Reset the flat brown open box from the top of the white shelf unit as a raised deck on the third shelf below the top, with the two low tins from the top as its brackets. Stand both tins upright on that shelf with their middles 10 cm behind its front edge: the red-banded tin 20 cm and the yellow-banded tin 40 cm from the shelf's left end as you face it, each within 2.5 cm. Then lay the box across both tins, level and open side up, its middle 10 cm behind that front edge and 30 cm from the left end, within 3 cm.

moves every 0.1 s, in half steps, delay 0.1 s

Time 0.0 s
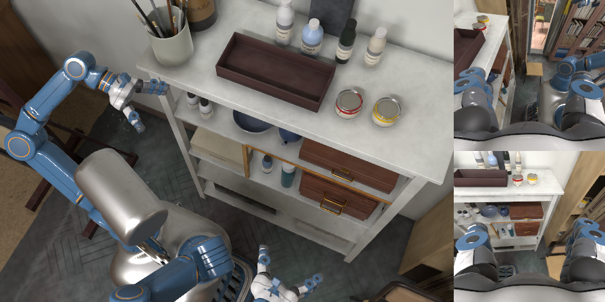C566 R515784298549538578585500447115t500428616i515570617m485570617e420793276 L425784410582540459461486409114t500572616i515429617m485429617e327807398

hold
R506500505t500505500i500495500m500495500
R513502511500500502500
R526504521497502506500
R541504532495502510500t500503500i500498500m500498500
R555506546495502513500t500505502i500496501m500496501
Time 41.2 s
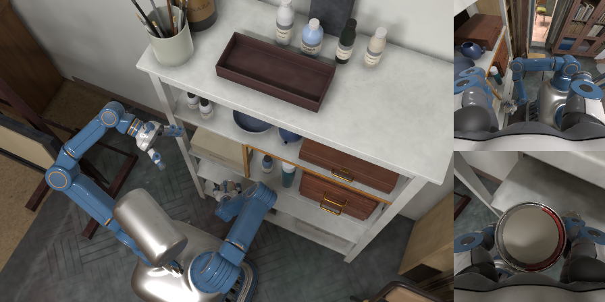C566 R461999434501570572600500499071t500453616i516546617m485548617e501937390 L425858410582540459461486409114t500572616i515429617m485429617e327879398

R500538500e500540500 L500540500e500540500
R500538500i498482497m501479497e500538500 L500538498e500540500
R500536500e500536500 L498536498e500538500
R498534498e500534500 L498536498e500536500
R498534498e500534500 L500534500e500536500
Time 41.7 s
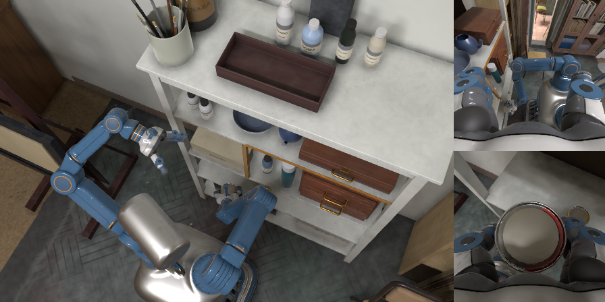C566 R462999434501570572600500499071t500453616i515546617m485548617e501948390 L426867410582540459461486409114t500572616i515429617m485429617e327890398

R500536500e500536500 L500538500e500538500
R500538500e500538500 L500540500e500540500
R500538498e502538500 L500538498e500540500
R500536498e502536500 L500536498e502538500
R500536500e502536500 L500538498e500538498
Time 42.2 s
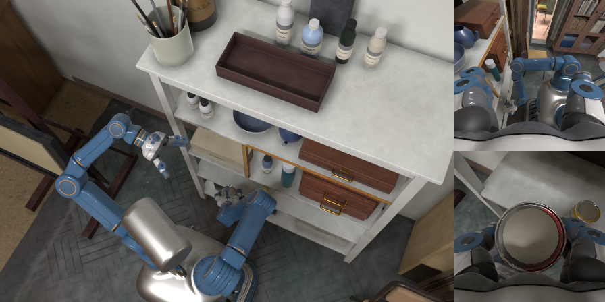C566 R461999434501570572600500499071t500453616i515546617m484548617e501958390 L425879410582540459462486409114t500572616i515429617m485429617e327901398

R500538500e500540500 L498540498e500540500
R500540500e500540500 L498540500e500542500
R500540498e500540500 L500542500e500542500
R500538498e500538500 L500540498e500540500
R500532500e502532500 L500534498e502536500
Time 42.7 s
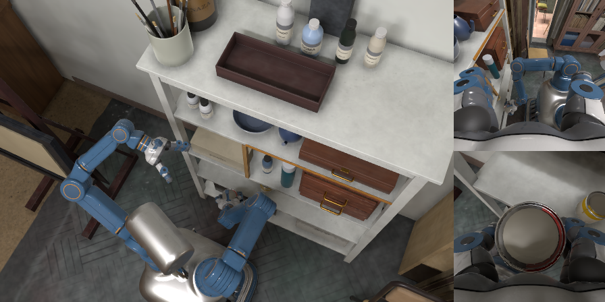C566 R461999434501570572600500499071t500453616i515546617m484548617e501969390 L425889410582540459462486409114t500572616i515429617m485429617e327912398

R500524500e502526500 L498526498e506534501
R498516498 L500518498e504524500
R498508498 L500508498e502512500
hold
Ri500482497m503479497
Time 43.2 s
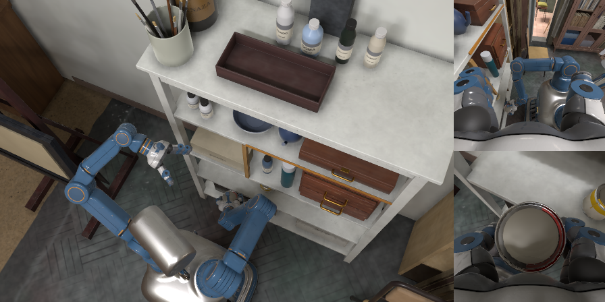C566 R461999433501570572600500498071t500453616i515546617m484548617e501976390 L426896410582540459461486409114t500572616i515429617m485429617e327919398

R500500500 L500502500
hold
hold
R501502510
R501506524
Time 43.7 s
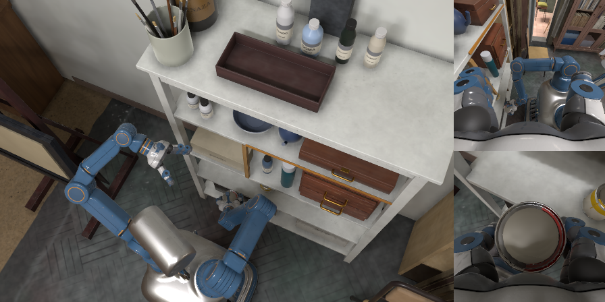C566 R462999434501570572600500499071t500453616i515546617m485548617e501976390 L426896410582540459461486409114t500572616i515429617m485429617e327919398

R501512544
R502518561
R502522577
R505524587500502502500
R505522589
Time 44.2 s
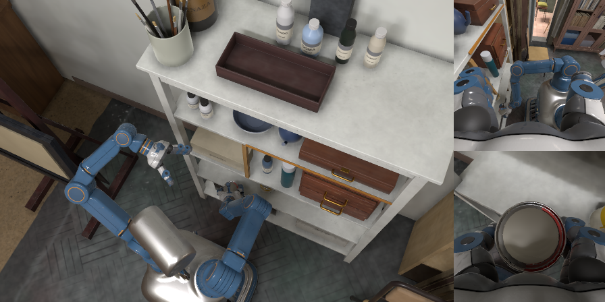C566 R462999447501570572600500499071t500453616i515546617m485548617e497979392 L426896410582540459462486409114t500572616i515429617m485429617e327919398

R507522585
R507520581
R508516575
R507512563
R509510551
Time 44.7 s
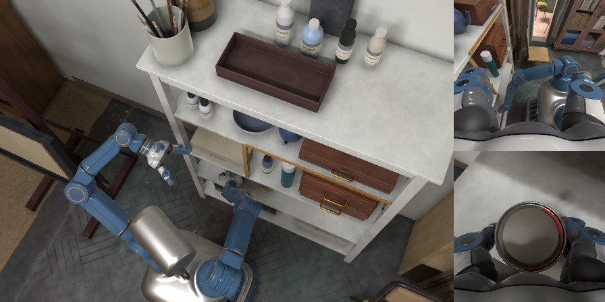C566 R464999473501570572600501498071t500453616i515546617m485548618e485989393 L426896410582540459462486409114t500572616i515429617m485429617e327919398

R506506537
R504502523
R501500510
hold
hold
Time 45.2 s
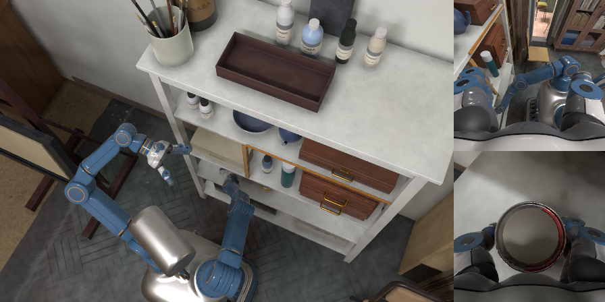C566 R465999480501570572600500498071t500453616i515546617m485548617e478995393 L426896410582540459461486409114t500572616i515429617m485429617e327919398

hold
R500502498
R500508498
R500510498
R500508500
R500508500
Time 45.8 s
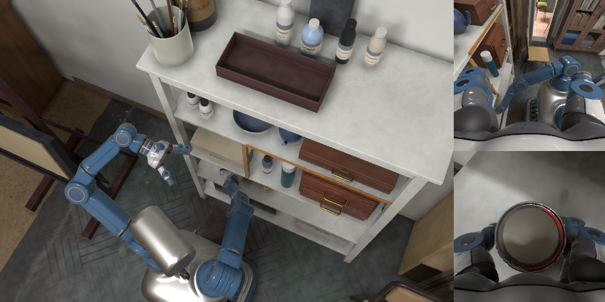C566 R465999480501570572600500498071t500453616i515546617m485548617e477997392 L426896410582540459461486409114t500572616i515429617m485429617e327919398

R500510500
R500498498
hold
hold
hold
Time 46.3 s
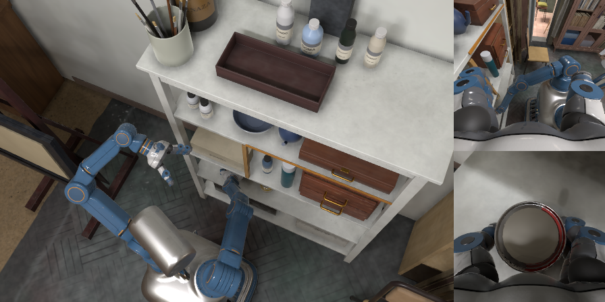C566 R465999480501570572600500498071t500453616i516545617m485548617e477998392 L426896410582540459461486409114t500572616i515429617m485429617e327919398

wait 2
Rt500519497i499486498m501483498
Rt500507500i500494500m500493500
Rt500499500i500501500m500501500
Rt500499500
Rt500499500i500502500m500502500
Rt500498500i500502500m500502500
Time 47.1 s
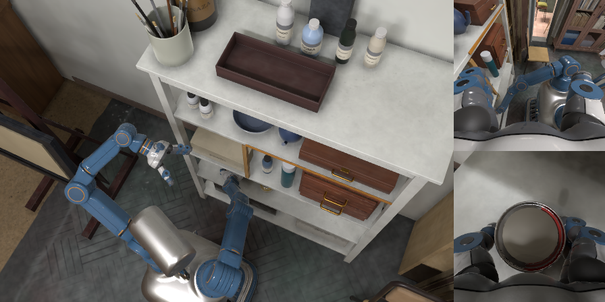C566 R465999480501570572600500498076t500450616i516548617m485551617e477998392 L426896410582540459461486409114t500572616i515429617m485429617e327919398

Rt500495500i500506500m500505500
R500500500t500489500i500510500m500510500
Rt500491500i499509500m500507500
Rt500495500i499506500m500503500
hold
R499496492i500501500
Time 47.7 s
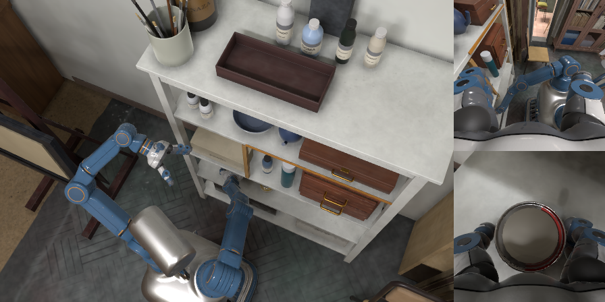C566 R465999480501570572600500498093t500441616i515557618m485558618e477998392 L426896410582540459461486409114t500572616i515429617m485429617e327919398

R500492480
R500486464
R498480447
R495474429
R491472415
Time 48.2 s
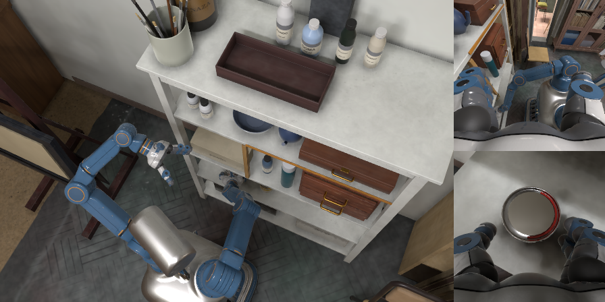C566 R465999470501570572600500498093t500441616i515557618m485557618e485991393 L426896410582540459461486409114t500572616i515429617m485429617e327919398

R488470406
R486470402
R485472400
R483472400
R484474408
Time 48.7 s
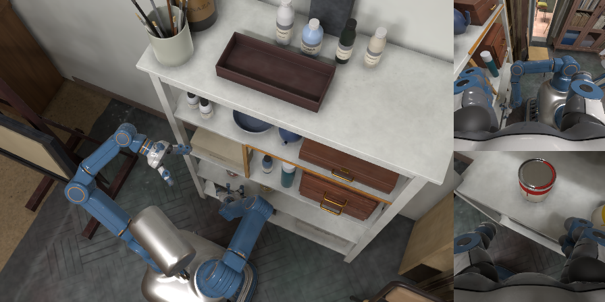C566 R461999444501570572600500498093t500441616i515557618m485557618e498980391 L426896410582540459461486409114t500572616i515429617m485429617e327919398

R486478422
R492486443
R496490463
R496496481
hold
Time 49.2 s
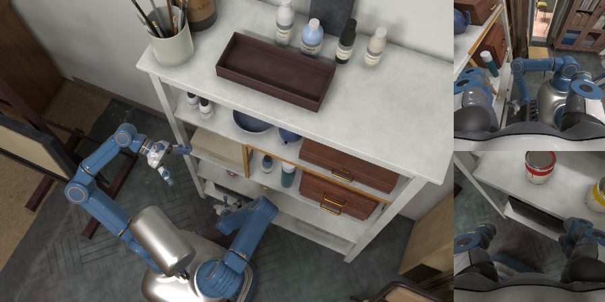C566 R458999428501570572600500498093t500441616i515557618m485557618e503978389 L426896410582540459461486409114t500572616i515429617m485429617e327919398

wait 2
R500498500 L500498500
R500492500e496490502 L500494500e500494500
R500486500e496484502 L500486498e500486500
R500480500e498478502 L500478498e500478500
R500472498e500474500 L500472498e500472500
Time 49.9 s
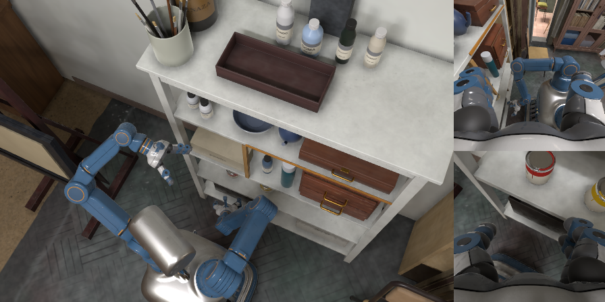C566 R458999427501570572600500498093t500441616i515557618m485557618e502976389 L426895410582540459461486409114t500572616i515429617m485429617e327918398

R500464500e500466500 L500466500e500466500
R500458500e500460500 L498458500e500460500
R500454500e500454500 L498452500e502456500
R500448500e502450500 L500448498e504452498
R500452500e502454500 L500454498e502456498
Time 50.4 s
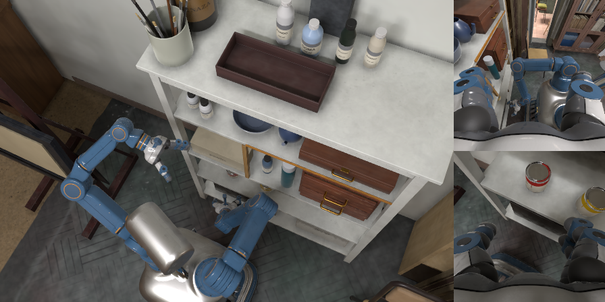C566 R458999427501570572600500498093t500441616i515557618m485557618e502966389 L425886410582540459461486409114t500572616i515429617m485429617e328908398

R500460500e500460500 L500460498e500460500
R500460500e500460500 L500458500e500460500
R500460500e500460500 L500460500e500460500
R500460498e500460500 L500460500e500460500
R500458498e500460500 L500458500e500460500
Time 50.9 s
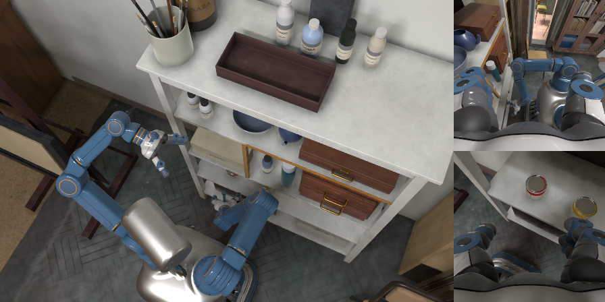C566 R458999427501570572600500498093t500441616i515557618m485557618e503954389 L425874410582540459461486409114t500572616i515429617m485429617e328896398

R500458500e500460500 L500460500e500460500
R500462500e500462500 L500462498e498462500
R500460500e500460500 L500458498e500460500
R500458500e500460500 L500458500e500460500
R498460500e500460500 L500460500e500460500
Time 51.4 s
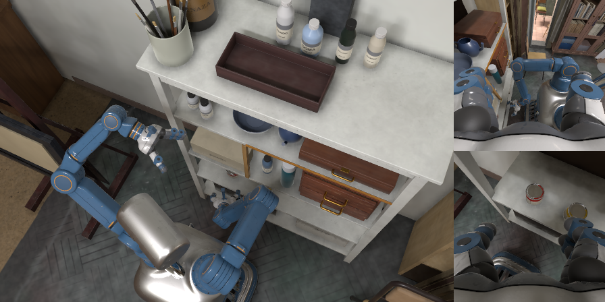C566 R458999427501570572600500498093t500441616i515557618m485557618e503943389 L426863410582540459461486409114t500572616i515429617m485429617e328885398

R498462500e500462500 L498462500e498462500
R500460500e500462500 L498462498e498462500
R500460500e500460500 L500460498e500462500
R500460500e500460500 L500460498e500460500
R500458498e500458500 L500458500e500458500
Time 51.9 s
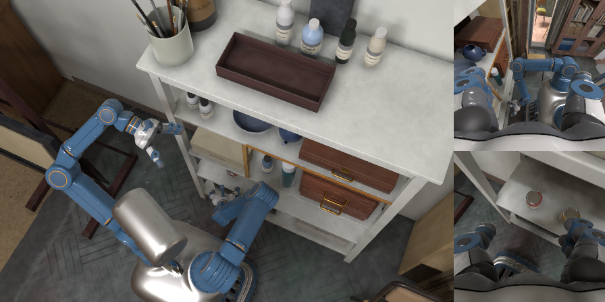C566 R458999427501570572600500498093t500441616i515557618m485557618e503932389 L425851410582540459461486409114t500572616i515429617m485429617e328874398

R500458500e500458500 L500458500e500458500
R500458500e500458500 L500458500e500458500
R500456500e500458500 L500456498e500458500
R500458500e500460500 L500458498e500460500
R500462500e500462500 L500462498e498462500
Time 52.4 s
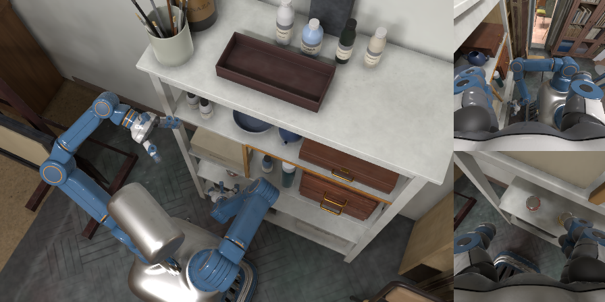C566 R458999427501570572600500498093t500441616i515557618m485557618e503921389 L426839410582540459461486409114t500572616i515429617m485429617e328863398

R500458498e500460500 L500458500e500460500
R500460498e500460500 L498460500e500460500
R500460500e500460500 L500460500e500460500
R500460500e500460500 L500460500e500460500
R500458500e500460500 L500458498e500460500
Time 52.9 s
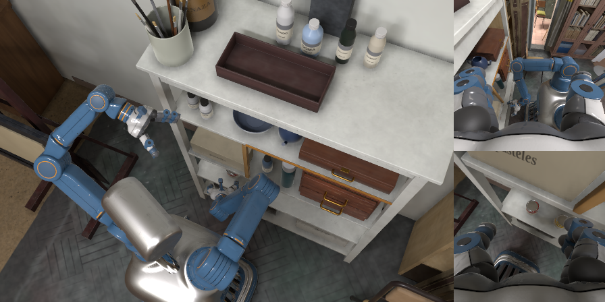C566 R458999427501570572600500498093t500441616i515557618m485557618e503910389 L425830410582540459461486409114t500572616i515429617m485429617e328852398

R500460500e500462500 L498460498e498460500
R500458500e500458500 L500458498e500458500
R498458500e500458500 L500458500e500458500
R500460498e498460500 L500460500e500460500
R500464498e498464500 L500464500e498462500
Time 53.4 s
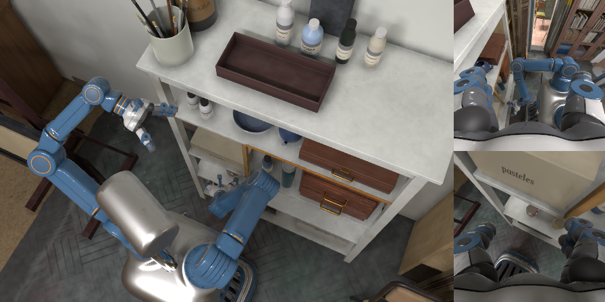C566 R458999427501570572600500498093t500441616i515557618m485557618e503899389 L426817410582540459461486409114t500572616i515429617m485429617e328841398

R500470500e498470500 L500470498e496466502
R500476500e498476500 L498476498e496474502
R500484500 L498484500e498484500
L500492500
hold
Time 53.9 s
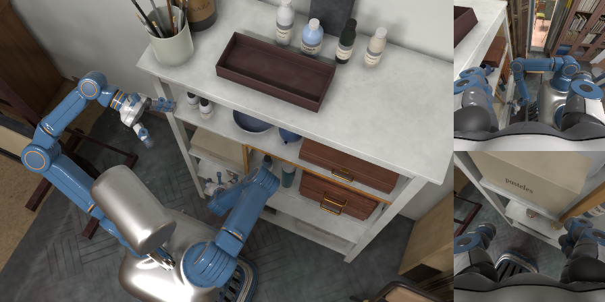C566 R458992427501570572600500498093t500441616i515557618m485557618e502891389 L425810410582540459461486409114t500572616i515429617m485429617e327833398

hold
hold
hold
R502488496500502500500t500504500i500497500m500497500 L500498500500498500500t500497500i500504500m500504500
R509476495t500509500i500491500m500491500 L504498502500494498500t500491500i500510500m500510500
R517460496498506500500t500512500i500489500m500489500 L508498505502490498500t500488500i500512500m500512500
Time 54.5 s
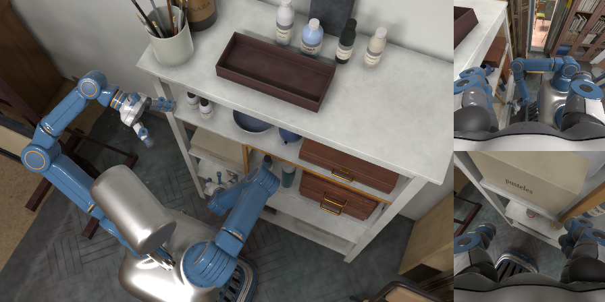C566 R459991427502570572600500497093t500442616i515557618m485557618e502890389 L426810410582540460462486409114t500571616i515430617m485430617e327832398

R523444494496510500500t500511500i500489500m500489500 L511498507502486498500t500489499i500511499m500511499
R529426491496512502500t500511500i500489500m500489500 L515498510502482496500t500489499i500511499m500511499
R535412490496514502500t500512500i500489500m500489500 L517498512503478494500t500489500i500511500m500511500
R539404490496516502500t500511500i500488500m500488500 L519498514503474494500t500488500i500512500m500512500
R539402488494518501500t500503499i500497499m500497499 L521496514502474496500t500488500i500512500m500512500
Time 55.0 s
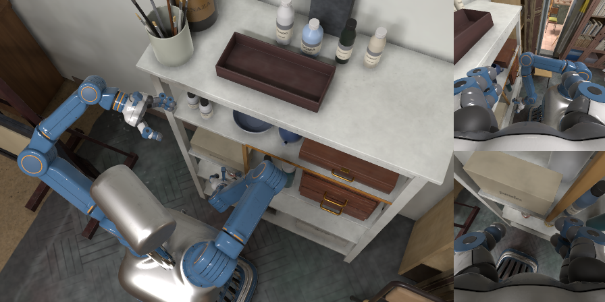C566 R464977425507572569599501490066t500455616i515544618m485544618e508874387 L429809413588538471473489404089t500557616i515445617m485445617e325831393

R541400488494518499500t500510497i500492498m500492498 L521496514502474496500t500488500i500512500m500512500
R541400488494516499500t500503500i500496500m500496500 L521498514503474494500t500488500i500512500m500512500
R541400488494516501500t500506499i500495499m500495499 L519498514503474494500t500496500i500502500m500502500
R541400490496516502500t500499501i500499501m500499501 L519498514503474494500t500494499i500505499m500505499e499484472
R541398488496518502500t500503500i500497500m500497500 L521496514502474496500t500498500i500502500m500502500e503480470
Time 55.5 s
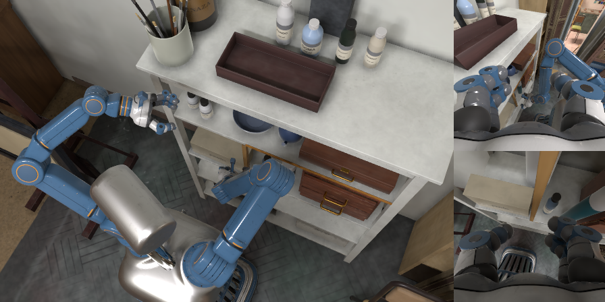C566 R477947422517576563596501473045t500466615i515534617m485534617e512844375 L435809417594534496499492400056t500540616i515461618m485461618e324826385

R540400486496518500500t500498501i500500501m500500501 L522496516502472496500t500495500i500505500m500505500e508474467
R540400484496516500500 L522498520500472498500t500496500i500503500m500503500e514468461
R542400484498516500500i500501500 L522498522500472500500t500488497i500509498m500509498e523462458
R542402480498518500500 L522498524500470502500t500499500i500501500m500501500e529460457
R542402480500518500500 L523498527498468502500t500493498i500506499m500506499
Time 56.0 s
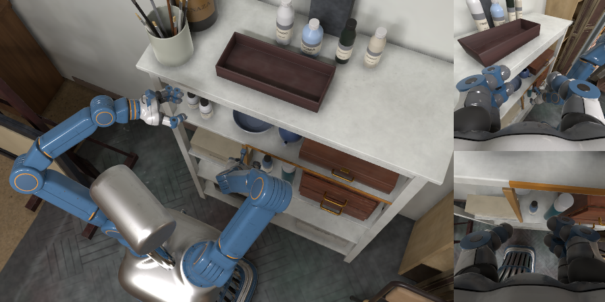C566 R488920418527577557591500458045t500466616i515533618m485533618e506816353 L441808422592532521525492403046t500534615i515466617m485466617e328818375

R540402480500518500500 L523498529498468502500t500504501i500499501m500499501
R541402478500518500500 L523498529498468502500
R541400478500516500500 L523498531496470504500
R540400480500514498500 L523500531495470506500
R538402482500508498500 L523500531495472506500i500499500m500499500
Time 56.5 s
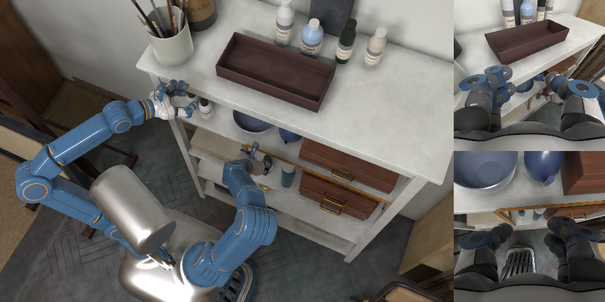C566 R499893412536577553583501443046t500465616i515534617m485534618e495801326 L447808430582535546552491415044t500534615i515467617m485467617e339807365

R536400482502504498500 L523500533495474506500
R534398483502500498500 L520498534495476508500
R532398485502494498500 L518500534495478508500
R532398487504492496500 L518500536493478507500
R532398487504490496500 L518500536491480509500
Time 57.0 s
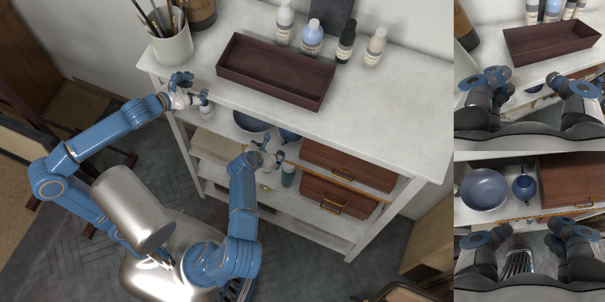C566 R509865407538575554581501442046t500465616i515534617m485534618e485798306 L453808439566543562571491430046t500535616i515467617m485467617e353800365

R532398487502490496500 L518500536493480509500
R532398485502490498500 L520500534493480509500
R530396485504490498500 L520500534493480509500
R532398487504490496500 L518500534493480509500
R533402493504490496500 L518500534493480509500
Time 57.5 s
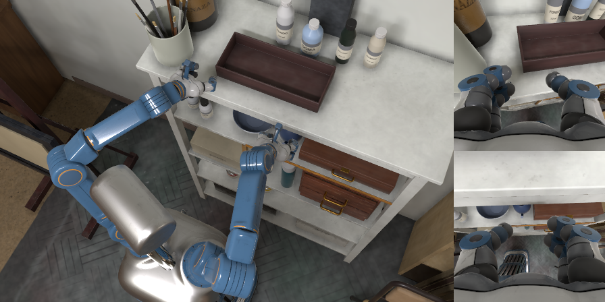C566 R517837404534572560586501449046t500465616i515534617m485534618e481799295 L459808449549553569584493445046t500535616i515467617m485467617e367798373

R536410500502492498500 L518500534491482509500
R540424516502494498500 L518502536491488509500
R547440533502496498500 L518502536491492509500
R555458552500496498500 L516502536491496509500
R559474567498498500500 L515502534491498507500
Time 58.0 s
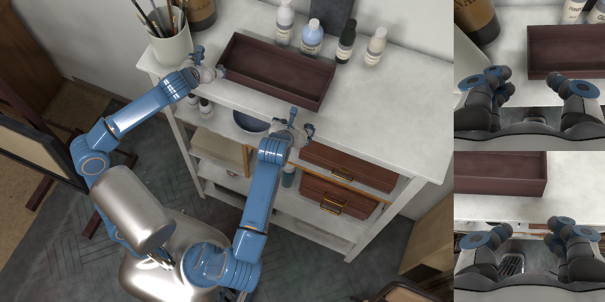C566 R526816405532570564589500455046t500465616i515534617m485534618e486799302 L463808458536561571590497457046t500535616i515467617m485467617e382798381

R562486575 L515502532491502507500
R560490577498500500500 L515502530491504507500
R551492568 L511500525493504505500
R541494553500500500500 L508500521496502504500
R528494535 L505498513496502502500
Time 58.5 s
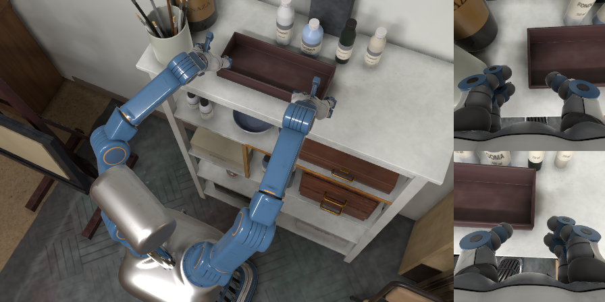C566 R544810425530572563590500457046t500465616i515534617m485534618e495802327 L468809467531570564590500457046t500535616i515467617m485467617e394802389

R518496522 L504498504498502502500
R507496509
hold
hold
L498500500
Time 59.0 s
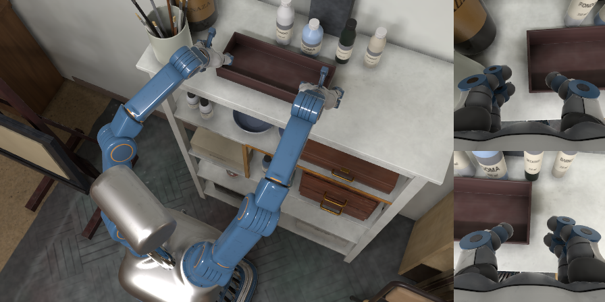C566 R548809431530572563590500457046t500465616i515534617m485534618e498805336 L469809469531572562590500456046t500535616i515467617m485467617e398804391

R500500500
hold
R502504502t500505500i500495500m500494500e508504503 L502502502t500495500i500505500m500505500
R503512506i500490500e512506503 L503510508t500490500
R508524515500502502500t500505500i500495500e515510510 L508524517t500492500i500505500m500505500
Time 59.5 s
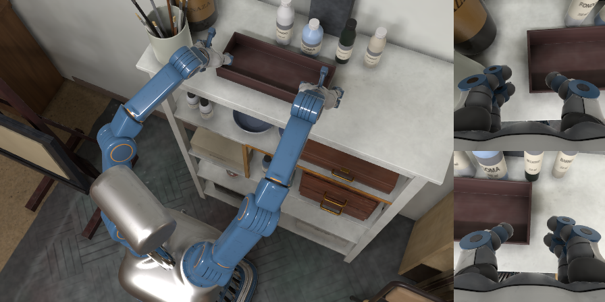C566 R548809431530571563590500457045t500466616i515533617m485533618e498805336 L469809470531572563590500456045t500534616i515467617m485467617e398804392

R513536528t500505500i500495500m500494500e520514516 L513536528500498500500t500495500i500505500m500505500
R518544536t500505500i500496500m500494500e524518521 L516544536t500497500i500505500m500505500
R518548538498500500500t500502499i500498499m500498499e524520523 L518546536t500498500i500505500m500505500
R517544532t500508497i500493498m500493497 L517544532t500496499i500503499m500503499
R513536526t500502499i500499499m500498499 L513536528500500500500t500499500i500502500m500502500
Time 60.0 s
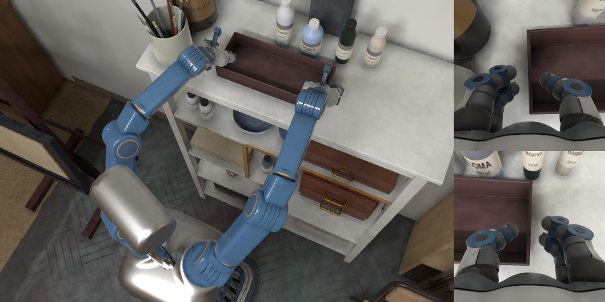C566 R552818438530572562590500456031t500472616i515526618m485526618e504809341 L472818476530572563590500457030t500527616i515473617m485473617e401807396

R508526519t500506498i500496498m500495498 L508526519t500497499i500503499m500503499
R505518513t500508497i500494498m500493498 L505516513t500494497i500505498m500505498
R503508506 L503508506t500499500i500501500m500501500
Rt500497502i500502502m500503502 Lt500502501
L500500498
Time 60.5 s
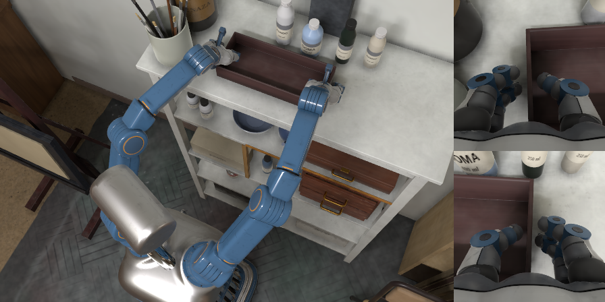C566 R555826444530572562590500456015t500481613i515520615m485518615e506812344 L475826483530572563590500457020t500521614i515478616m485478616e403809399

L498500498
Rm500503501
R498500500
Rt500502500i500497500m500497500 Lt500498500i500502500m500502500
Rt500504500i500495500m500495500 Lt500496500i500504500m500504500
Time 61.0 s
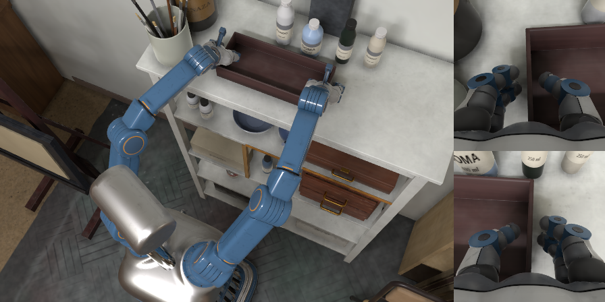C566 R555826444530572562590500456025t500476616i515523617m485523617e506812344 L475826483530572563590500457025t500525616i515477617m485477617e403809399

Rm500495500 Lt500495500
Rt500504500i500495500m500495500 Lt500495500i500504500m500504500
Rt500504500i500495500m500494500 Lt500495500i500504500m500504500
Rt500504500i500495500m500494500 Lt500495500i500504500m500504500
Rt500505500i500494500m500493501 Lt500495500i500505500m500505500
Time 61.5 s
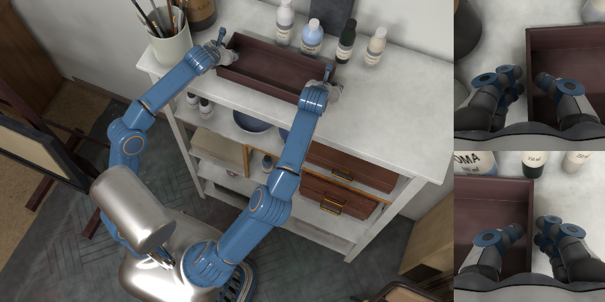C566 R555826444530572562590500456015t500480616i515518618m485518618e506812344 L475826482530572563590500457015t500519616i515481617m485481617e403809399

Rt500505500i500493502m500493502 Lt500495500i500505500m500505500
Rt500505500i500493502m500492501 Lt500495500i500506502m500506502
Rt500505500i500493500 Lt500495500i500506503m500506503
Rt500505500i500493498m500498499 Lt500500499i500507501m500507501
Rt500504498i500495498m500495498 Lt500501500i500507499m500507499
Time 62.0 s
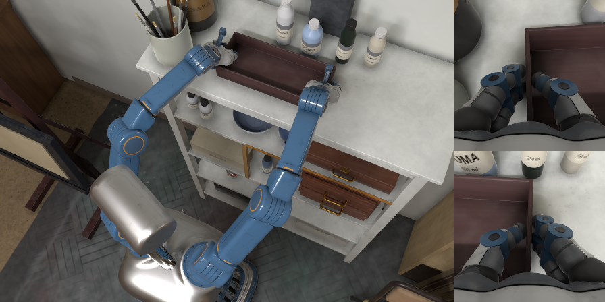C566 R555826444530572562590500456003t500486616i515511621m485511621e506812344 L475826482530572563590500457004t500513616i515487621m485487621e403809399

Rt500511492i500489494m500488494 Lt500495497i500506497m500506497
R500500500t500516486i500482488m500481488 Lt500486492i500510494m500510494
Rt500517485i500480487m500479487 Lt500480486i500515490m500515490
Rt500518486i500481488 Lt500480485i500518488m500518488
Ri500481489 L498496498
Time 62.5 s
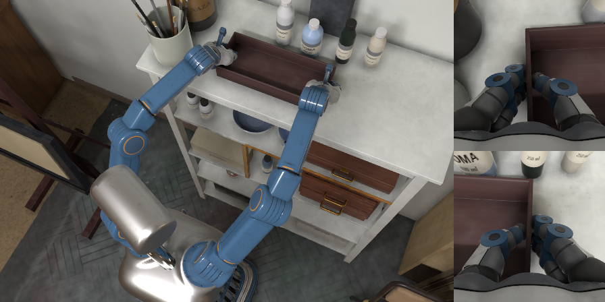C566 R555827444530573562590500456000t500487615i515510620m485510620e506812344 L475826483530572563590500457000t500512615i515489620m485489620e403809399

R496492496m500481489 L498490498
R497484494 L497484494
R493474487 L493478487
R486470480 L488470479
R476466465 L478466463
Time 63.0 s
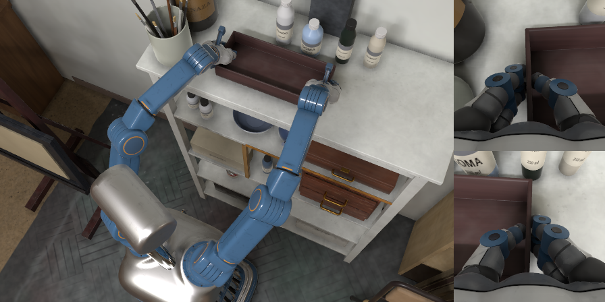C566 R554823443530572562590500456000t500487616i515509620m485509620e506812344 L474823481530572563590500457000t500511615i515489620m485489620e403809398

R465464448 L467464448
R455470431 L457470431
R446480420 L448480418
R441486411 L441488409
R437490409 L439490407
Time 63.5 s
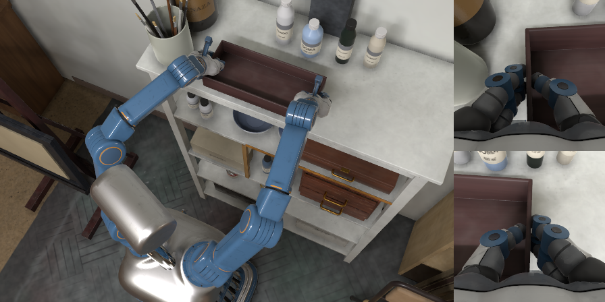C566 R544817426531572562590500456000t500487616i515509620m485509620e499803328 L464816465530572563590500457000t500511615i515489620m485489620e390801388

R437492409 L438492407
R437494409 L439496407
R439502415 L441502413
R439510427 L440510423
R439526447e467508434 L442526444
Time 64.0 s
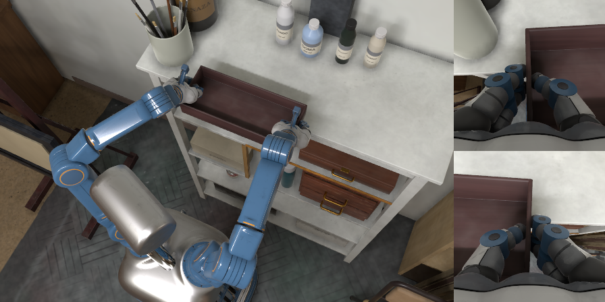C566 R527816402531572562590500456000t500487616i515509620m485509620e482798302 L447816441530571563590500457000t500511615i515489620m485489620e367797373

R441544466e486514444 L442544464496500502500
R443562486498500504500e500514460 L445564484
R445576502 L446578500
R444584514498498502500 L444586512496502500500
R442590520496498502500 L444590518494502501500
